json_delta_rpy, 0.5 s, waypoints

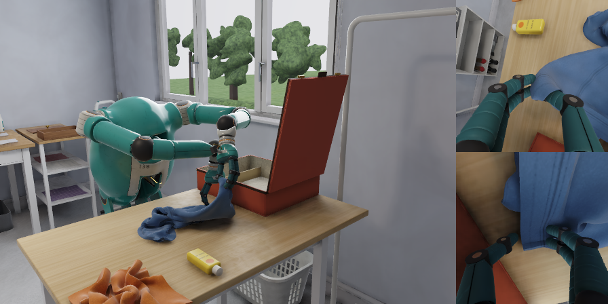R 451 111 23, 1 -6 -100, -25 -97 5, 45, tips 0 -31 146, 12 31 147, -12 30 147. L 660 5 179, 42 -36 -83, -91 -16 -39, 0, tips 0 11 145, 12 -2 145, -12 -2 146. Base. Camera 1625 -822 624, -73 63 -25, 65 76 -1

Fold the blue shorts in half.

{"right": {"position": {"x": 0.1, "y": -0.2, "z": -5.9}, "grip": 0.36, "thumb": {"thumb_x": 0.0, "thumb_y": -0.3, "thumb_z": 0.1}, "index": {"index_x": 0.0, "index_y": 0.5, "index_z": -0.2}, "middle": {"middle_x": 0.0, "middle_y": -0.1, "middle_z": 0.5}}, "left": {"position": {"x": 0.1, "y": 0.1, "z": 0.4}, "thumb": {"thumb_x": 0.0, "thumb_y": -25.9, "thumb_z": -15.3}, "index": {"index_x": 0.0, "index_y": 19.7, "index_z": -11.2}, "middle": {"middle_x": 0.0, "middle_y": 20.4, "middle_z": -11.7}}, "base": {"forward": 0.1, "left": 0.1, "turn_left": 0.0}}
